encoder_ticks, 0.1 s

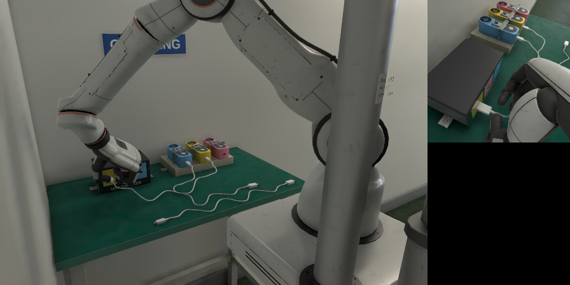R joints -44 39 93 -60 69 144, 609 325 53, 37 19 -91, 8 -98 -17, 8, tips 24 45 155, 25 88 157, 9 61 105, -14 57 94, -30 56 85. Torso joints 472. Base. Camera -277 476 460, 82 -47 -31, -50 -87 -1
1549,2493,3104,1369,2838,3691,8,24,45,155,25,88,157,9,61,105,-14,57,94,-30,56,85,472,0,0,2048

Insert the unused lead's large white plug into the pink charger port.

1565,2433,3162,1400,2852,3700,9,24,45,156,25,88,156,9,62,106,-14,57,94,-30,56,85,472,0,0,2048
